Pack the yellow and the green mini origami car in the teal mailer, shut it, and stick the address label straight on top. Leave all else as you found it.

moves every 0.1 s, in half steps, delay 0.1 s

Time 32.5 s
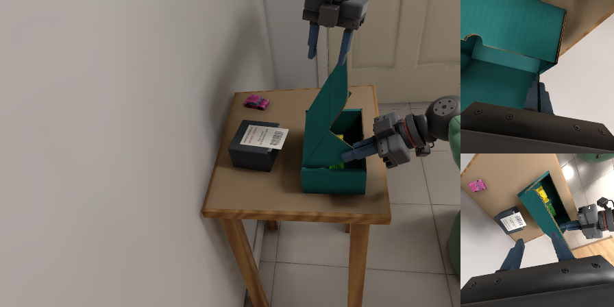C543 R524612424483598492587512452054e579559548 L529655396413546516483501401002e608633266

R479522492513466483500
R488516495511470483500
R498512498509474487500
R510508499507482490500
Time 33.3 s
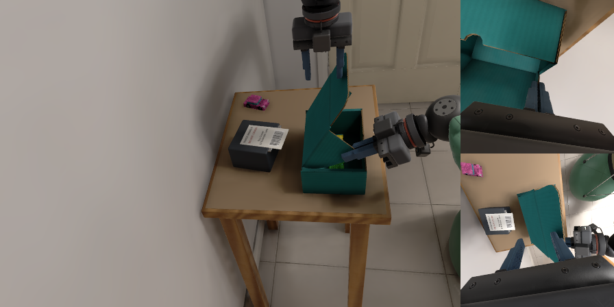C543 R525620422500600501598500482054e571564539 L529655396412546516483501401002e608633266

R528554496
R512564501e484530497
R496568504e482532495
R490566505e480534493
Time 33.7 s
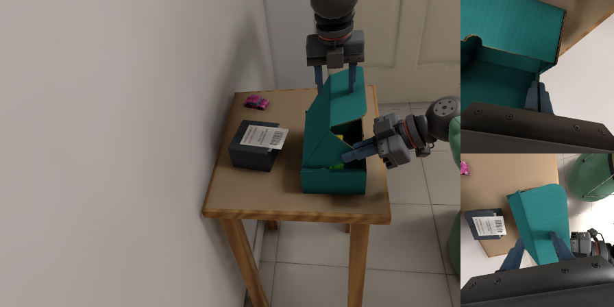C543 R530631421501600500598499482055e570567540 L528655396412546515483501401002e608633266

R488556503500502500500
R492544503
R494538504500500500500
R496526504500500500500
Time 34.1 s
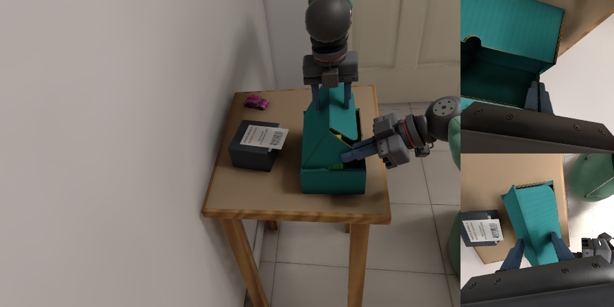C543 R527642421502600500598498481054e567572540 L528655396412545515483501401002e608633266

R498514502
R500506502
R500504502500500500500
R500504502
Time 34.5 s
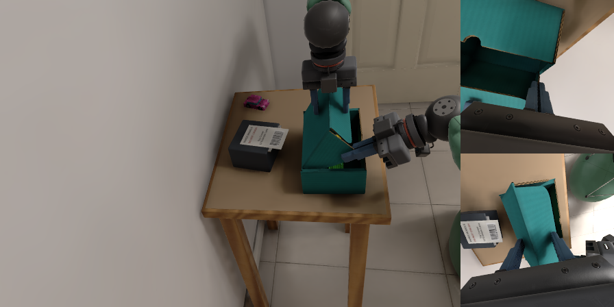C543 R527644422502600500598498481055e567574540 L528655396412546515483501401002e608633266

hold
hold
hold
R502498500
hold
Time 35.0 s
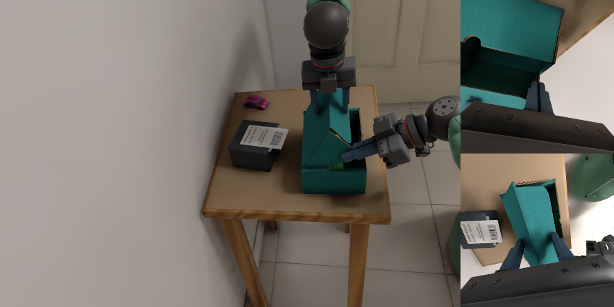C543 R527644422502600500598498482054e567575540 L528655396412546515483500401002e608633266

hold
hold
R502498500
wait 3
R502498500500500500503 L502496502502502500518
hold
hold
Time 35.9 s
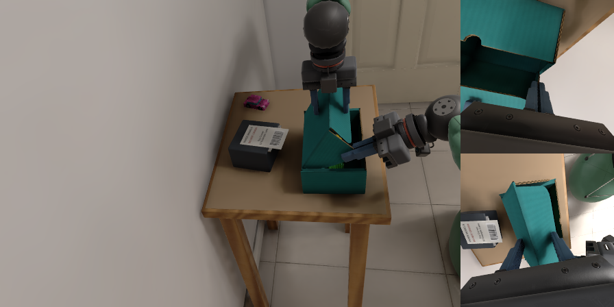C543 R527644422503600500598497482058e567575540 L528655396413546516483501401002e608633266

L504498502500500502500
L508500501
L524506498
L539510491
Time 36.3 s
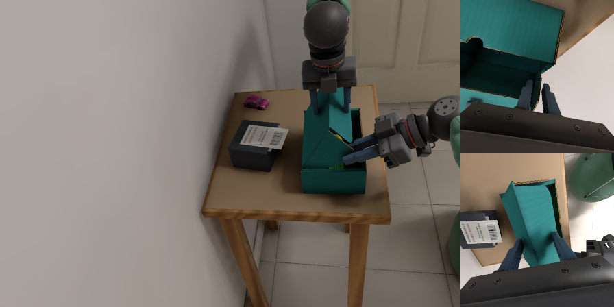C543 R527644421503600500598497482058e567575540 L530656396412546516483501401020e609634265

L534510480
R502500500500500504500 L518504469
R506508498501498514500 L503500454e543494463
R510518497504496524500 L496498450502500500500
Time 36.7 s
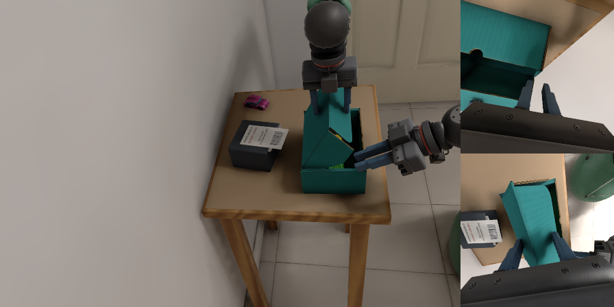C543 R527644421501600500598499482058e567575540 L535658391412545516483501401020e613635262

R518526497508496533500 L495498464504498498500
R520528497507498537500 L497498482508494495500
R522528498505498538500 L497496492517488489500
R520530499505498538500e497484480 L494496494521482486500
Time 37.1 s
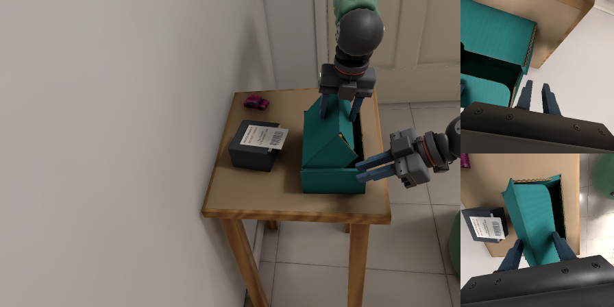C543 R530649421477597504596523484058e568571540 L534658384413547515486506401020e620634256

R518532499507500541500 L490492495525480486500
R516530499507500539500 L490490497527480486500
R514528499505500534500 L488488499527480484500e487506509
R512524501504498526500 L488488501527480484500e485504513
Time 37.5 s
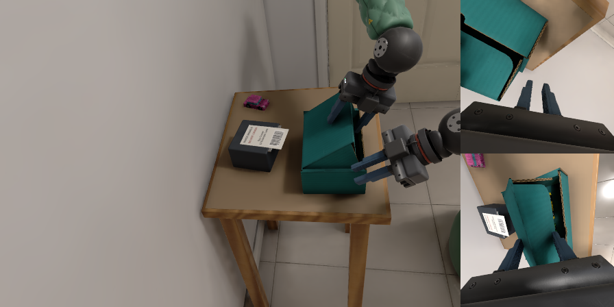C543 R534656420451587508586550486059e567567535 L532657382417554513502526403020e619636257

R510514501 L486488501527480484500
R508506503500500494500 L488488501527480484500
R508502503498502478500 L488488503527480484500
R508498501494500467500 L488488503527480484500
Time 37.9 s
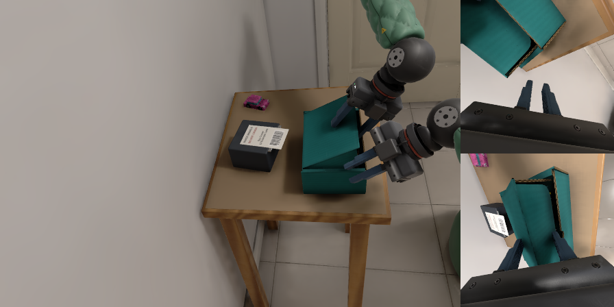C543 R535659420447584509583554487059e566567532 L529655382422561513520543412020e616637259

R506496500493500461500e498524522 L486488503527480484500
R506496500493500459500 L486486501527480484500
R506498500493500459500 L488486501525480484500
R506498500493500459500 L488488503527478484500e487508511
